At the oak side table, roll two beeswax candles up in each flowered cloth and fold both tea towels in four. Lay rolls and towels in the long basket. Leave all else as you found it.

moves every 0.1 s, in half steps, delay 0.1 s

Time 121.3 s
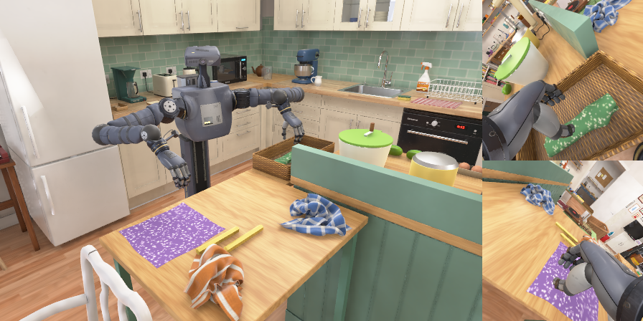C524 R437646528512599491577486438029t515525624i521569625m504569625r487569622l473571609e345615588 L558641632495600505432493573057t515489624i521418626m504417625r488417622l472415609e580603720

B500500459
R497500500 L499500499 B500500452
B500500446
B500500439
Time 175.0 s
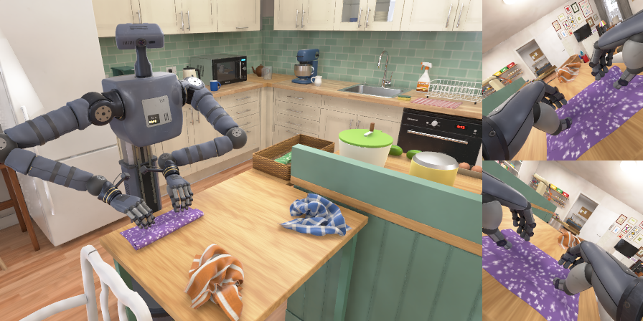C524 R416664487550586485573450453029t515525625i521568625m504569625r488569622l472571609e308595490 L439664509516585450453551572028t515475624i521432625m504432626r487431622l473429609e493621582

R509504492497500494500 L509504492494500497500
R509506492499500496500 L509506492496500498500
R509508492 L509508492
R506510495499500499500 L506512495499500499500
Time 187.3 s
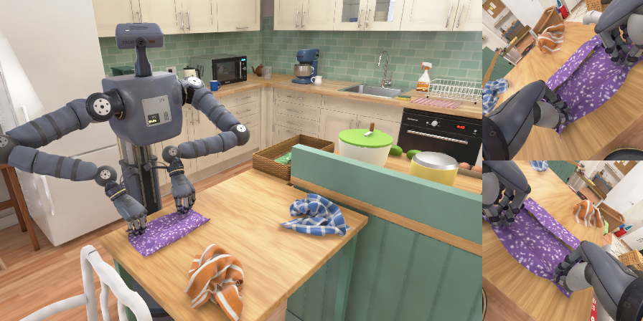C524 R410670487504600504584499446002t515531625i521547625m504549625r487547621l472549610e313593485 L439670516495600496446501584000t515466626i521451625m504449625r487453622l472451609e496617583

Rt501522494i499492497m500498498 Lt501488497i499504498m500501499
Rt503532488i498487494m501496496 Lt502477493i499509496m500502498
Rt503533486i498485492m501494496 Lt503467487i498514493m500505496
Lt504465484i498516492
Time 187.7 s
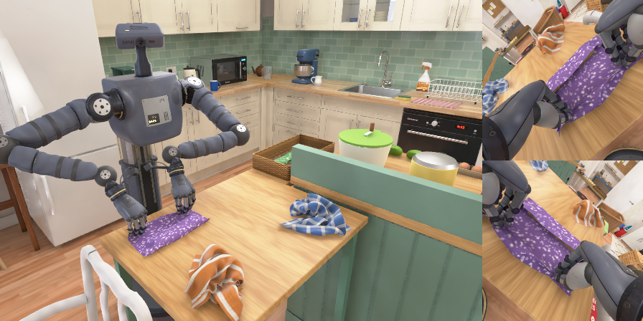C524 R409670487504600504584499446000t515535625i522548625m504550625r487547621l472549610e313593485 L439670516495600496446501584000t515464626i522451625m504451625r487453622l472451609e496617583

Lt504466485m501506497
Rm500493497 L503508500
R499500496501500501500i498482492 L504504499
R500496494503500503500 L507498499501500501500
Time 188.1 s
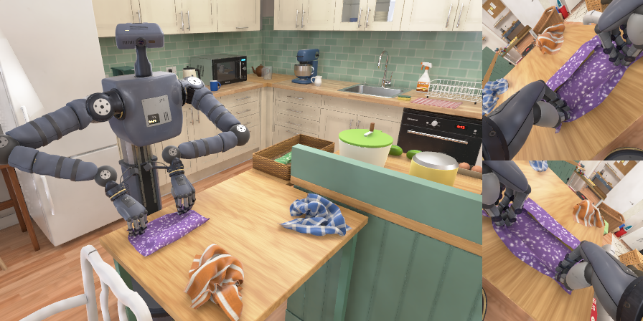C524 R409670487504600504584499446000t515536625i521550625m504550625r487547621l472549610e313593485 L439670516495600496446501584000t514463625i521449626m504451624r487453622l472451609e496617583

R503490492504500504500 L509492497503498503500i498519491
R505484490504500504500m501492496 L509486497504498504500
R505482490503500503500 L509482497504500504500
R507482490503500503500 L507482496503500503500
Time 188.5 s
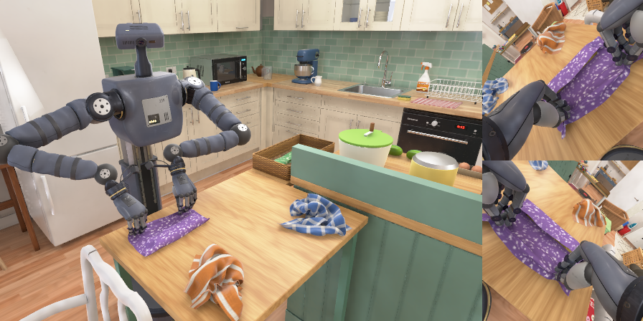C524 R410668485501600507584503446000t515536625i522549625m504550625r487547621l472549610e313592484 L440668515493600498445497583000t515462625i522449626m504451624r487453622l472451609e497616583

R507482490504500504500 L510482493503500503500
R507484487504502504500 L512484492504500504500
R507486487504502504500 L512484492504500504500
R509486489506500503500 L512486492504500504500
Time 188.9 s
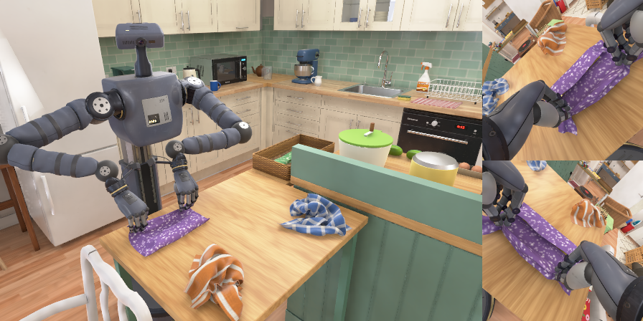C524 R412664483499599511584507445000t515536625i522549625m505550625r487547621l472549610e315592483 L442664513489599501445493583000t515462625i523449626m504451624r487453622l472451609e499614583

R509486489506500503500 L510488493503500506500
R507488490503500503500 L511490495501500504500
R506490492503500503500 L510492496503500503500
R504494493 L507494496
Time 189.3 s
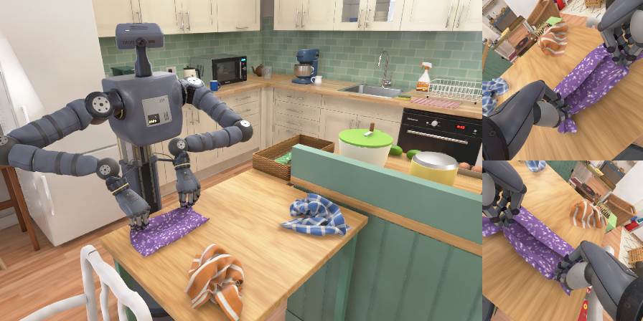C524 R414661482497599514584510446000t515536625i522549625m505550625r487547621l472549610e316593483 L444662512486599502445490583000t515462625i523449626m504451624r487453622l472451609e500613583

hold
hold
hold
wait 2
R502496496501500501500 L506498497501500501500
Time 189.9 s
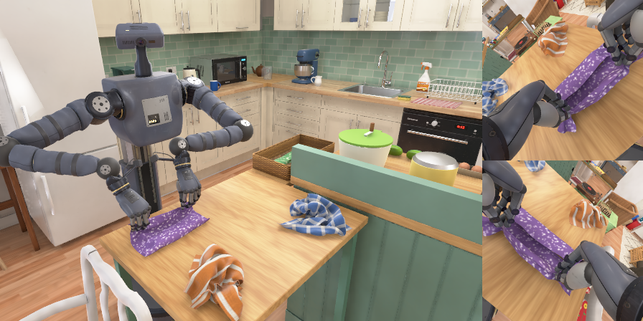C524 R414661481497599515583511446000t515536625i522549625m505550625r487547621l472549610e316593482 L444661512486599503445489583000t515462625i523449626m504451624r487453622l472451609e500612583

R506492492 L509494495501500504500
R510490488503500503500 L513490490503500506500
R515490486504500504500 L516486488504500504500e509484497
R517488484505500506500 L517488486504500504500e507482496
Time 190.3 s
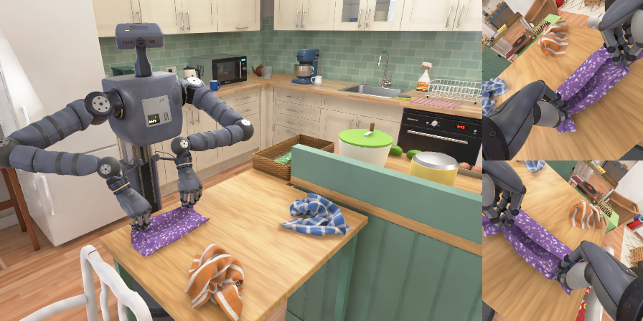C524 R416659480495598517583513446000t515536625i522549625m505550625r487547621l472549610e319595481 L446660510483598505446486583000t515462625i523449626m504451625r487453622l472451609e501610583

R516488482505500506500 L517490484505500506500
R517492484505500506500 L520490484505500506500
R517496484505500506500 L519492485504500507500
R519498482505500506500 L520498484504498507500
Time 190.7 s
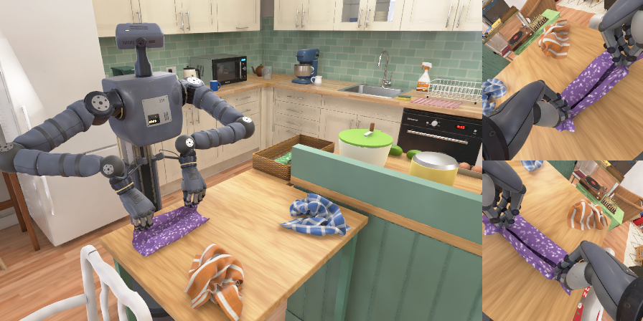C524 R420657476491597522582520447000t515536625i522549625m505550625r487547621l472549610e324599479 L449657506479597508446481582000t515462625i523449626m504451625r487453622l472451609e502608583

R519498482505500506500 L520500484504498507500
R519500482507500504500 L519500482507500507500
R516502482507502504500 L519500482507500507500
R516502482505502506500 L519500482504500507500
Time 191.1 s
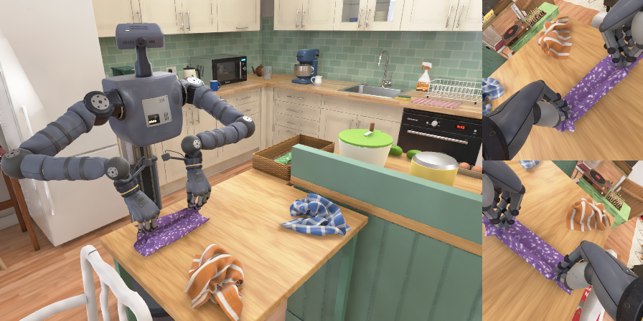C524 R424657472487596527581525448000t514537625i522548625m505550625r487547621l472549610e330603477 L453657502473595513447474581000t515462625i523449626m504451625r487453622l472451609e501608582

R517502484505500506500 L520502484503500506500
R519502482504500504500 L522502485504500504500
R517502484504500504500 L520504484505498506500
R517504484504500504500 L519506485505498506500
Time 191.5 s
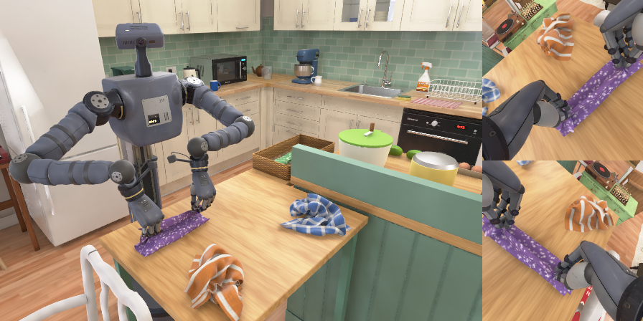C524 R427658469484594531580531449000t514537625i522548625m505550625r487547621l472549610e336606476 L457658499469594516448469580000t515462625i523449626m504451625r487453622l472451609e501607581

R516508482504502504500 L519508485504500504500
R516510485504500504500 L516510485503500503500
R515512486504500504500 L516512485503500503500
R515514486503500503500 L517514486503500503500
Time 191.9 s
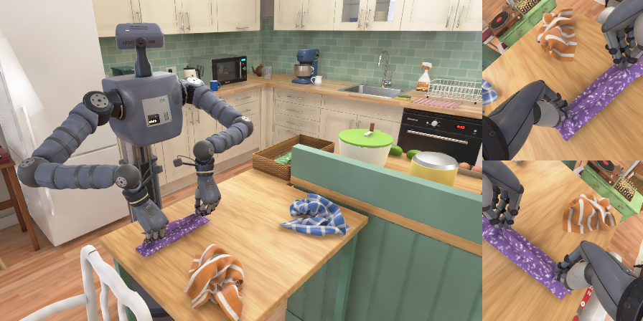C524 R431660465481592534579536450000t514537625i522548625m505550625r487547621l472549610e342609475 L461660495465592519449465578000t515462625i523449626m504451625r487453622l472451609e499608579

R515514486501500501500 L516516488503500503500
R513514485500500503500 L513516488
R513516488 L513516488e495496491
R513516488 L514516489501500499500
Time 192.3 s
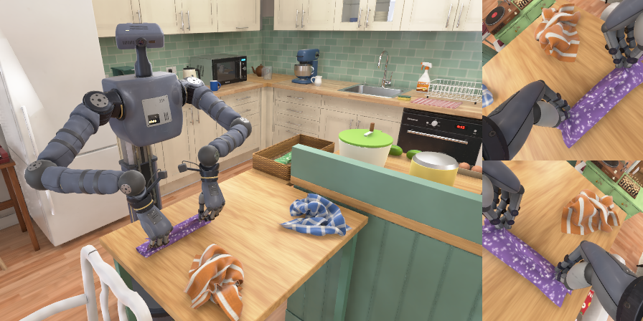C524 R434663462479591536578538450000t514537625i522548625m505550625r487547621l472549610e347611475 L464663492464591520449463578000t515462625i523449626m504451625r487453622l472451609e498608577

R512516489 L514516489
R509516489 L510516490
R509514492497500500500 L507516493501500499500
R507510493 L507512496
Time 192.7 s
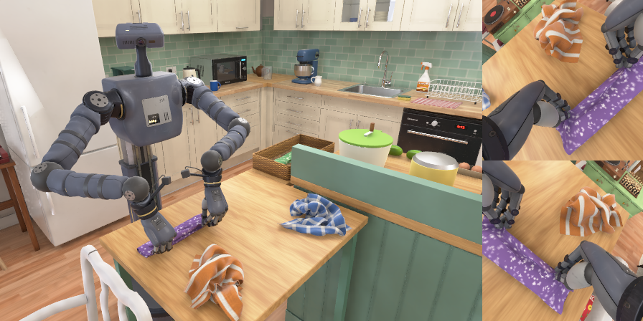C524 R436667459479591536578538450000t514537625i522548625m505550625r487547621l472549610e350613475 L466667489464591521449462577000t515462625i523449626m504451625r487453622l472451609e496608576

R504508496 L506508497499500499500
R501504499
hold
L500500500
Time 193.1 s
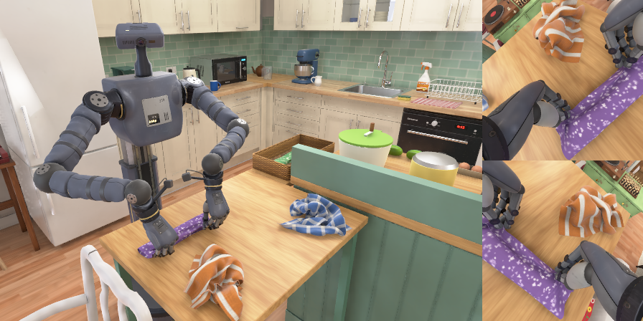C524 R437668459479591535578537449000t514537625i522548625m505550625r487547621l472549610e351613475 L467668489465591521449463577000t515462625i523449626m504451625r487453622l472451609e495609576

hold
Rm500493496 Lt503469486i496519492
Rt503521492i498492496m500499498r499506501l499505500 L501500501t502479491i497511495m500500498r500495500l499495501
R500500500t501503498i499507500m499510500r500511500l499512501 Lt500498497i499495499m500489500r500490500l499486501
Rt501490500i500517500m500518501r499519500l499518500 Lt500511499i499485500m500486500r499481500l500479501
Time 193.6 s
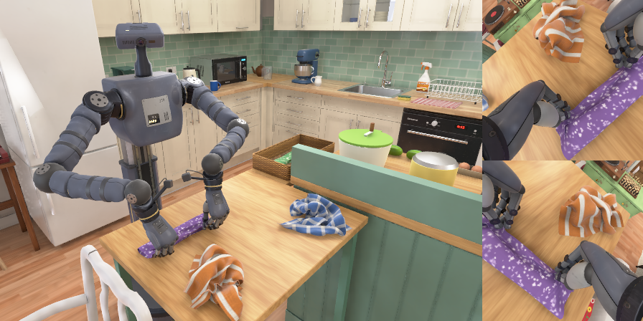C524 R437668459479591535578537449000t514538624i523550626m504551625r487550622l472552610e351613475 L467668489465591521449463577000t515461625i522448626m504449624r487450622l472448610e495609576

Rt501485500i499518500m500516500r500514500l501514500 Lt500515500i500483500m500485501r500486500l500487500
Rt500486501i499515500m500510500r501510500l501508499 Li500486500m500489501r501491500l501494499
Rt500494500i499506500m500503500r501505500l501505499 Li500495500m500494501r501495500l501497499
Rt500499500i499500500 Lt500501500m500498500
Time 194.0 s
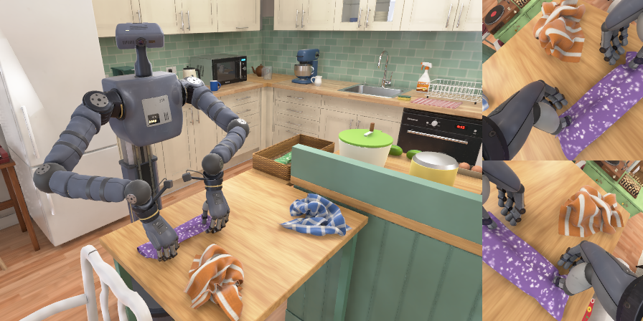C524 R437668459479591535578537449029t515525624i521569625m504569625r487567622l472568610e351613475 L467668489465591521449463577028t515474624i521431626m504432625r487434622l472432610e495609576

Ri500499500
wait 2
R500500500
hold
R503500500499498501500 L500500497501502499500
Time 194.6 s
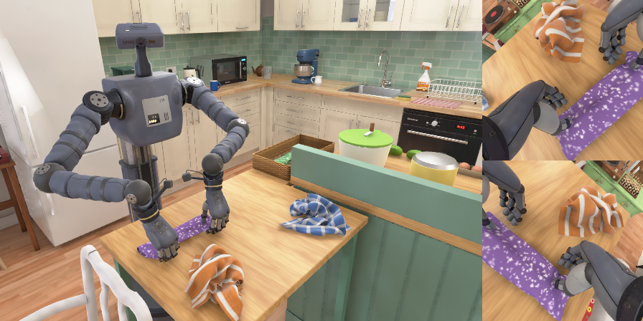C524 R437668459479591535578537450029t515525624i521569625m504569625r488569622l472571609e351613475 L467668489465591521449463577029t515475624i521431626m504431625r488431622l473430609e495609576

R506498497497498500500 L503498494500502497500
R507496493496498498500 L504496493500502494500
R507494493494498497500 L507494493499502493500
R506492495493500496500 L507492493496502493500
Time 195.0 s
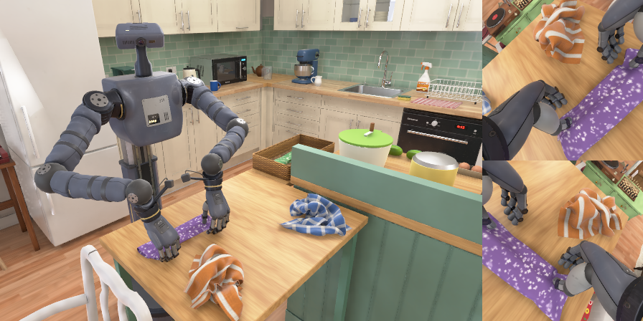C524 R439667457479593531579535450029t515525624i521569625m504569625r488569622l472571609e352613475 L468668487469593521449465578029t515475624i521431626m504431625r488431622l473430609e494608574

R504490496493500496500 L506488495495500494500
R503488497495500494500 L504486499493500496500
R503486497495500494500 L504486499493500496500
R501486499495498494500 L501486499495500494500
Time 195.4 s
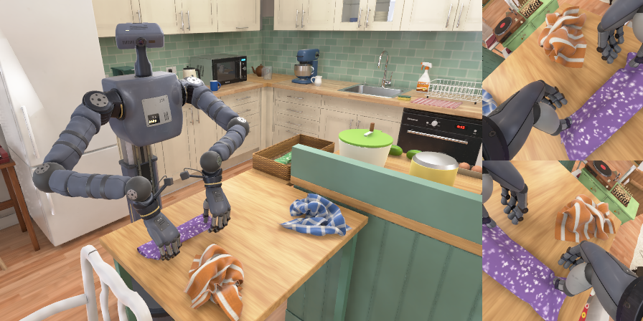C524 R440665456483595527580530448029t515525624i521569625m504569625r488569622l472571609e350612475 L470665486472595517448471580029t515475624i521431626m504431625r488431622l473430609e496607575

R501484499495498494500 L501486499496502493500
R500486500495500494500 L500486500496502493500
R501486501494500497500 L500486500496500496500
R501488501494500497500 L499488501496500496500
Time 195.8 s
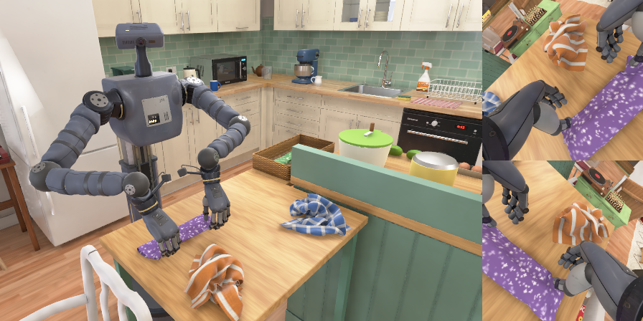C524 R440662456486596523582524448029t515525624i521569625m504569625r488569622l472571609e348611475 L470662486477596514447476581029t515475624i521431626m504431625r488431622l473430609e497605575

R500488500496500496500 L500488500497500494500
R499490501497498497500 L500490500
L499494499499500499500
R500498500499500499500 L500498500499500499500
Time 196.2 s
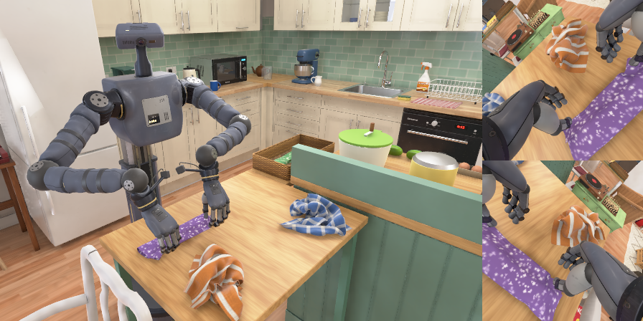C524 R440660456488597520583521448029t515525624i521569625m504569625r488569622l472571609e347611475 L470660486480597512446479582029t515475624i521431626m504431625r488431622l473430609e497604575

hold
hold
hold
R498500504497500497500 L496500501494500497500
R497500508495500491500 L491498503489500494500
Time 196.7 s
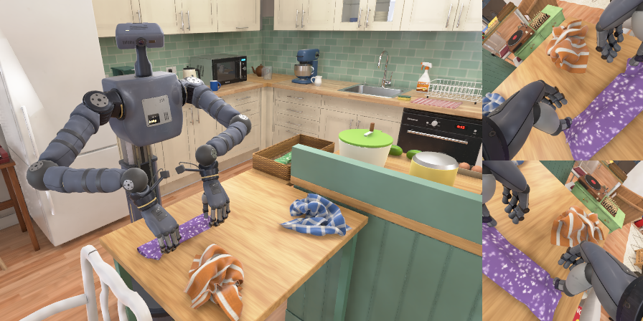C524 R440660456488597520583520447029t515525624i521569625m504569625r488569622l472571609e347611475 L470660486480597512446479582029t515475624i521431626m504431625r488431622l473430609e498604576

R495500513491500484500 L487498507486500491500
R495498515489500480500 L484500507482500490500
R495500515489500477500 L483500505478500488500e509508516
R495502515489502477500 L484502507478500488500
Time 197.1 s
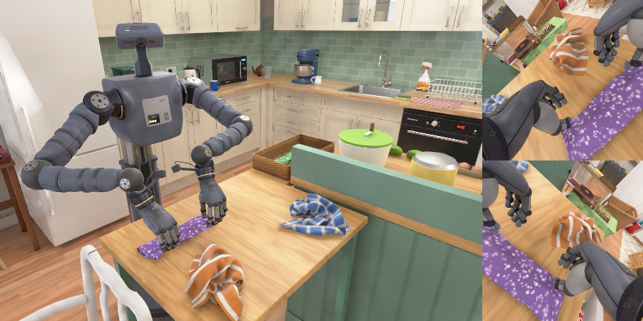C524 R440660458499599513584508447029t515525624i521569625m504569625r488569622l472571609e340611477 L468660486486599501445492583029t515475624i521431626m504431625r488431622l473430609e499606578

R495502515488502478500 L486502505479500487500
R497502514488500478500 L486502505479500487500
R495502513489500477500 L486500505478500488500
R493502513489500477500 L487504507479500489500
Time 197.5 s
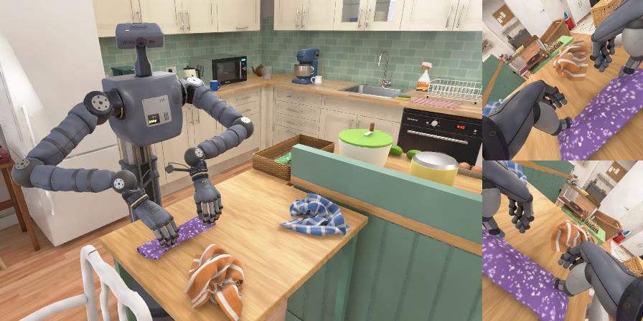C524 R440660461516599504584489446029t515525624i521569625m504569625r488569622l472571609e332611480 L465660487496599484446511583029t515475624i521431626m504431625r488431622l473430609e500609581

R494504514489500480500e470500515 L489504505481500488500
R497506511489498480500 L489506502479500487500
R501510507491498481500 L492510500482500490500
R504514504492500486500 L496516498486502491500e494514505
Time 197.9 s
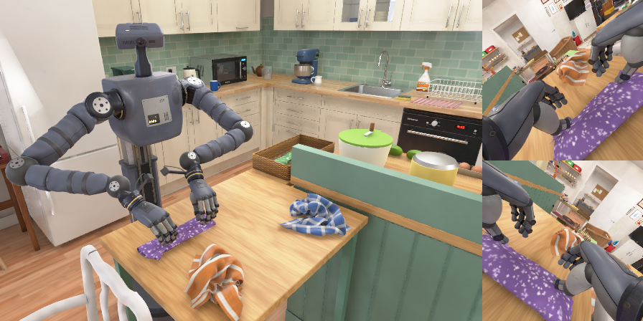C524 R439661463532595495580471448029t515525624i521569625m504569625r488569622l472571609e325611484 L462660487505595468448530580029t515475624i521431626m504431625r488431622l473430609e499614584

R509516497 L503516492e497506500
R512514492497500497500 L509514489496500498500e496504498
R513510488499500499500 L513510488
R515508486 L516508488
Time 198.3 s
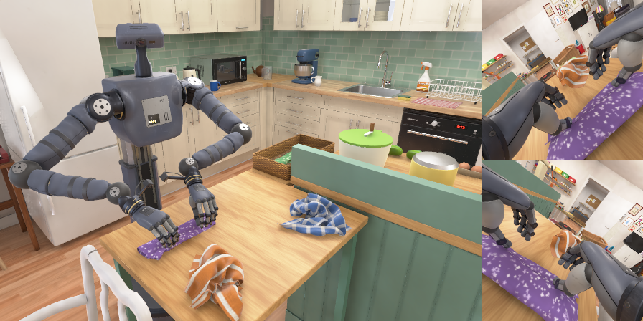C524 R441664463538592491578463450029t515525624i521569625m504569625r488569622l472571609e324616486 L463664485509592461450538578029t515475624i521431626m504431625r488431622l473430609e498617585

R515508486 L515508486
R513508488 L515508486
R513510488 L515508486
R515508486 L515508486
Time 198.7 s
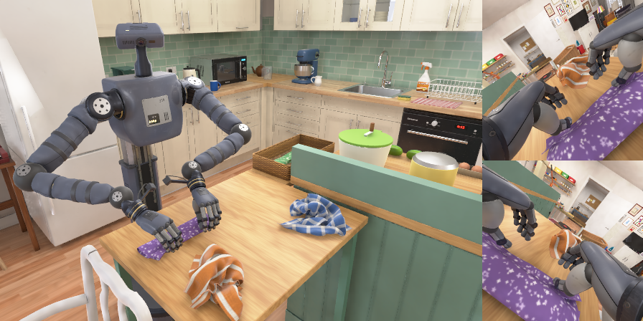C524 R444666460538592491578463450029t515525624i521569625m504569625r488569622l472571609e328618486 L466666482509592461449538578029t515475624i521431626m504431625r488431622l473430609e498617584

R515506486 L515508486
R515506486 L513506488
R515504486 L515504486
R515502486 L515502486
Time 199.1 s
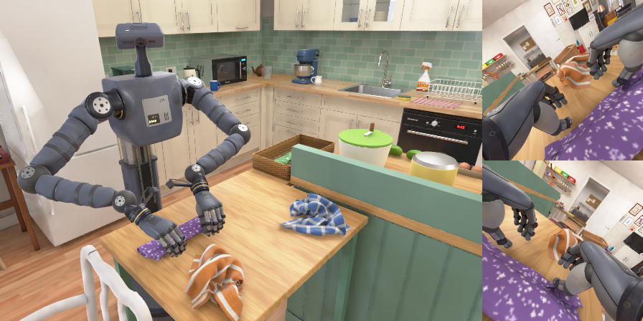C524 R448668456538592491578463450029t515525624i521569625m504569625r488569622l472571609e332619485 L470668479508592461450538578029t515475624i521431626m504431625r488431622l473430609e497617583

R516502485 L516500485e500490492
R515500486 L516498485
R513492488501500501500 L514494489501500501500
R509486489 L512486492504500502500
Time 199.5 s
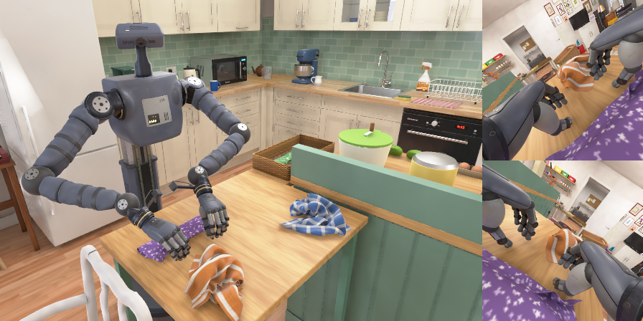C524 R451668453538592492578463450029t515525624i521569625m504569625r488569622l472571609e336619483 L473668475508592461449537578029t515475624i521431626m504431625r488431622l473430609e497615582

R506482492501500501500 L509482495
R503484494503500503500 L504484499501500501500
R501488499501500504500 L503488500503500503500
R501490499 L503490500
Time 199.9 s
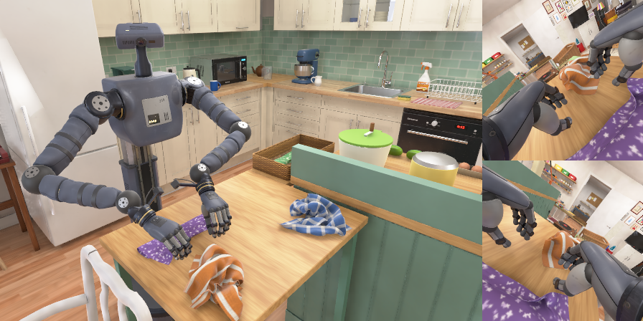C524 R452664451536593493579466449029t515525624i521569625m504569625r488569622l472571609e337617481 L474664474507593463449535579029t515475624i521431626m504431625r488431622l473430609e498613581

L503494500
hold
hold
R500496506501500499500 L498498504
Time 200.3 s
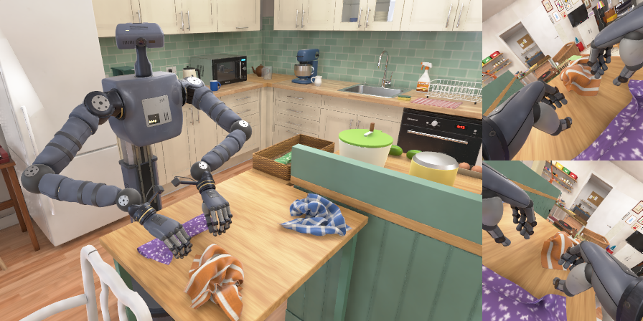C524 R452664451535593493579466449029t515525624i521569625m504569625r488569622l472571609e337616481 L475663474507593464449534579029t515475624i521431626m504431625r488431622l473430609e498612581

R501494510 L498494510499500501500
R504494516503498497500 L495492515494500503500
R504492521503498494500 L494492520494502503500
R502492523 L494492522494502503500
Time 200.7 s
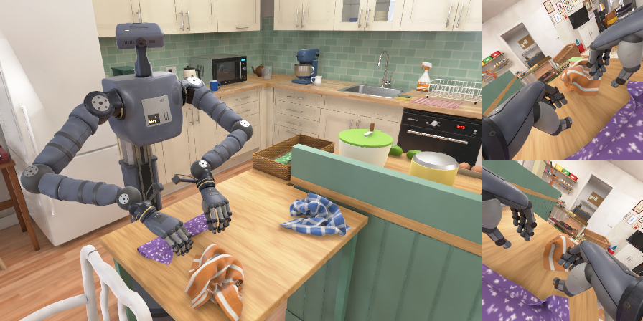C524 R453662454538592495579465449029t515525624i521569625m504569625r488569622l472571609e336617481 L474662477505592461449536578029t515475624i521431626m504431625r488431622l473430609e500613584

R501494524502498496500 L492492521e514500517
R499494523503498494500 L491496520497502503500e511498514
R498494521 L490496518497502503500e508502514
R497494523503498497500 L487496518e505504511
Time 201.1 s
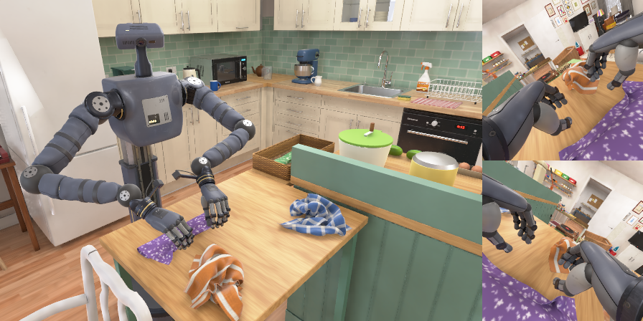C524 R453661459541591497578463450029t515525624i521569625m504569625r488569622l472571609e335618482 L472660481503591458449537578029t515475624i521431626m504431625r488431622l473430609e503613588

R492496524 L487498518e503506509
R488496519 L485500517e501506507
R485498519 L483500516e500506506
R484502518501500499500 L483502516e500504506
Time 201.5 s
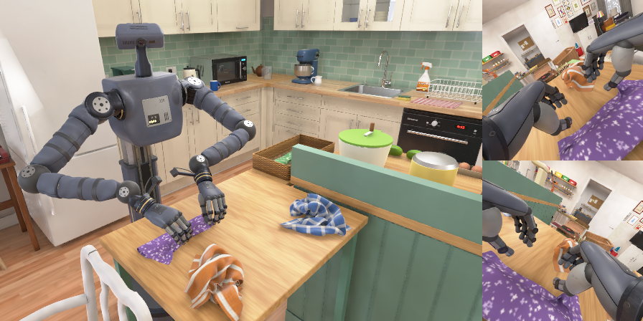C524 R451660464542591498578463450029t515525624i521569625m504569625r488569622l472571609e332618484 L469660485503591458449537578029t515475624i521431626m504431625r488431622l473430609e503615589

R483500516 L484502515e500504506
R483500516 L484502515e498506504
R483502516 L484502515e498508504
R484504515 L490510510e498508504
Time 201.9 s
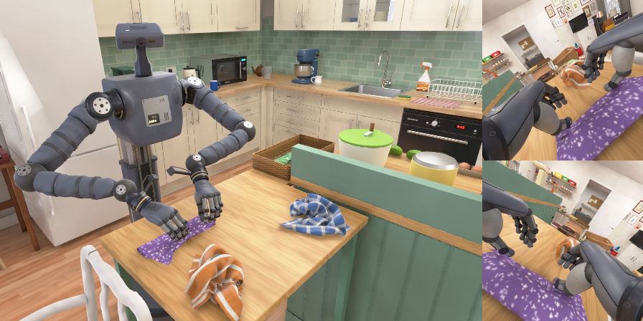C524 R447660467542591498578463450029t515525624i521569625m504569625r488569622l472571609e329617485 L465661488503591458449537578029t515475624i521431626m504431625r488431622l473430609e503616590

R487508512 L497518503e497508503
R494516508 L503520497e496508501
R501520501 L506518495e496506501
R507520493 L510514490e497504500
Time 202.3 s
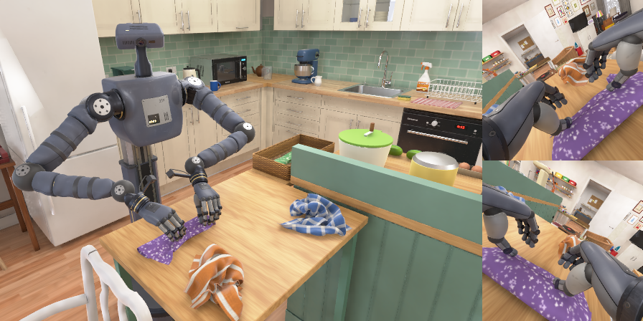C524 R445663470542591498578463450029t515525624i521569625m504569625r488569622l472571609e326618487 L465664489503591458449537578029t515475624i521431626m504431625r488431622l473430609e502617591

R512516489 L513512488e497502497
R515514486 L515510486e499500496
R515512486 L515510486e499498496
R516508485 L515508486
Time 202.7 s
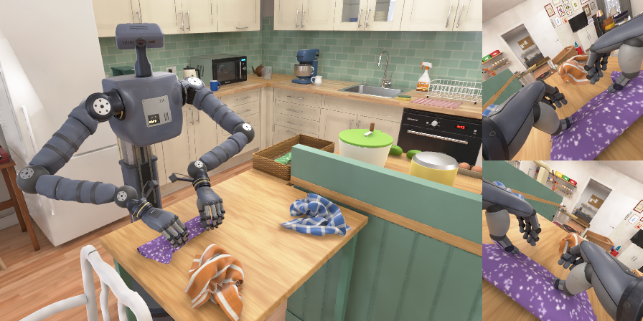C524 R448667467542591499578463450029t515525624i521569625m504569625r488569622l472571609e330620487 L468667486503591459449537578029t515475624i521431626m504431625r488431622l473430609e501618590

R516508485 L516504485
R516506485 L516502485
R517502484 L517502486
R517500484 L516500485
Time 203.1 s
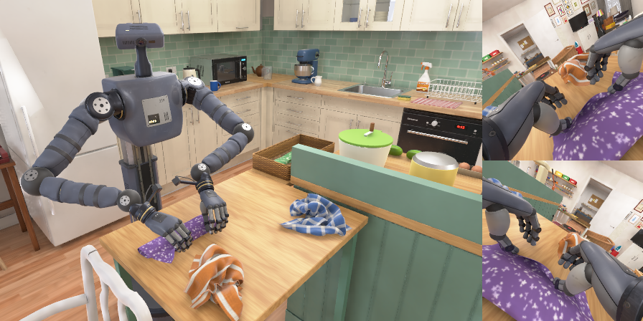C524 R451668463542591498578463450028t515525624i521569625m504569625r488569622l472571609e333621486 L471668483503591458449537578029t515475624i521431626m504431625r488431622l473430609e501618589

R517500484 L517498484
R517500484 L516498485
R516498485 L515498486
R513490488 L512490489e503488494
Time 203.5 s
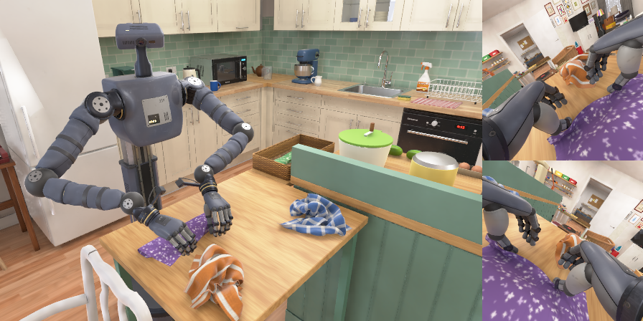C524 R456668459542591499578463450028t515525624i521569625m504569625r488569622l472571609e338621484 L475668479503591459449537578029t515475624i521431626m504431625r488431622l473430609e500617587

R510484490 L507482493e506484495
R504482496 L503480497e506488497
R501480499e500488492 L501482499e506490500
R501484501e500488492 L501486499e504492499
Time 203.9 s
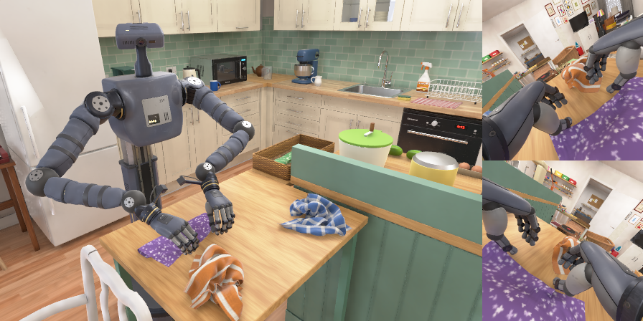C524 R457664458542591498578463450028t515525624i521569625m504569625r488569622l472571609e339619482 L476664478503591458449537578029t515475624i521431626m504431625r488431622l473430609e502614586

R501488499 L500490500e503494500
Le501496499
hold
R499500501
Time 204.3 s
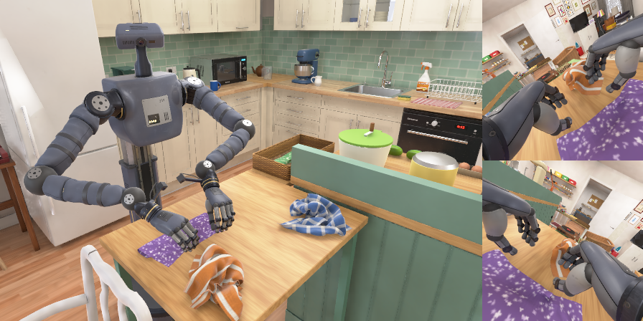C524 R457663458542591498578463450028t515525624i521569625m504569625r488569622l472571609e339618481 L476663478503591458449537578029t515475624i521431626m504431625r488431622l473430609e502613586

L500498500
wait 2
R496486493498500504500 Lt500508500i500492500m500492500r500491500l500491500
R489468483500502508500 Lt500517500i500484500m500484500r500487500l500483500
R482452473501502513500 Lt500524500i500477500m500481501r500481500l499478498
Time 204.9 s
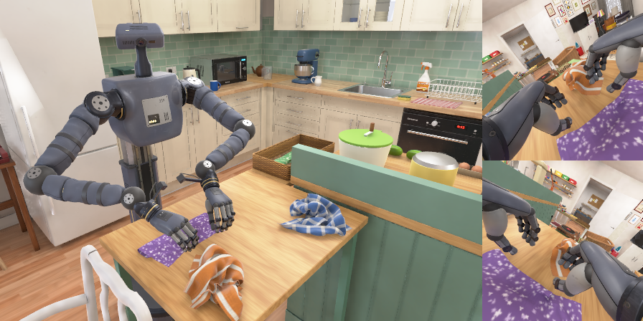C524 R456660456540592498579464450028t515525624i521569625m504569625r488569622l472571609e338615479 L476663477503591458449537578037t515479624i521427626m504427625r488427622l472424610e502613586

R477446461499502517500 L499498501t500519500i500482499m500482500r500484500l500484497
R470450451499504517500 L493488504503496500500r500487500
R465460442499504517500 L486476505508492500500
R464470438498504516500 L471464508514488500500
